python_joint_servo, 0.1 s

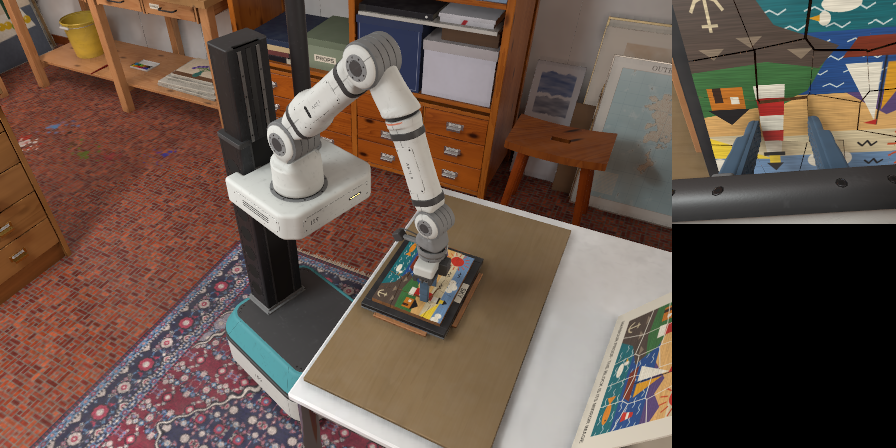R joints -2 39 117 -1 24 -16, 528 18 53, 1 -1 -100, -32 95 -1, 45. Torso joints 479. Base. Camera 1089 -761 1078, -58 50 -65, 68 73 -4
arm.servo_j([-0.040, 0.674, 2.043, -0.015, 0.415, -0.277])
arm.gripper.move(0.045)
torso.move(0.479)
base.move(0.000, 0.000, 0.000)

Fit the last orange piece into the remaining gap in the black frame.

arm.servo_j([-0.039, 0.673, 2.044, -0.015, 0.415, -0.278])
arm.gripper.move(0.060)
